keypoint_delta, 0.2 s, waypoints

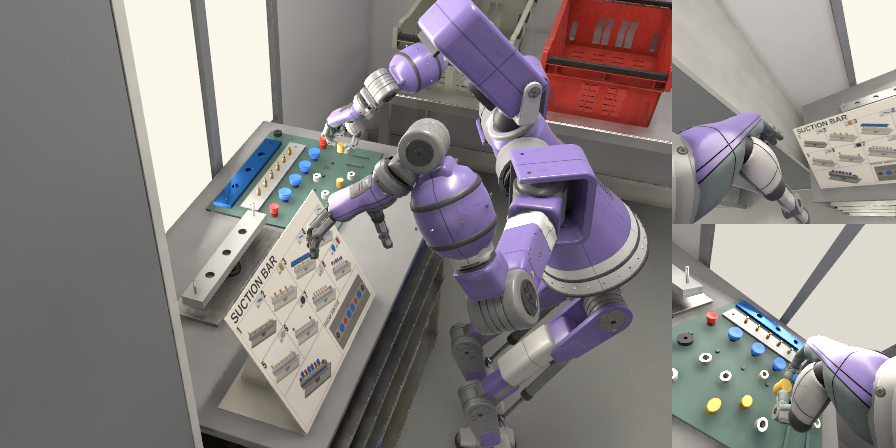R 9 1136 1776, 1 100 0, -94 0 34, 7, tips 18 31 107, 18 61 109, 6 45 64, -10 43 56. L 22 812 983, 0 100 0, 100 0 2, 96, tips 15 12 123, 21 -106 124, 4 -106 125, -13 -107 122. Base. Camera 2033, 0 62 79, 100 0 0

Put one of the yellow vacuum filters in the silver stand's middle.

R469498456491500502503500497t500505498i501492496m500500500r500499501 L500500500500500500500500500 B500500500
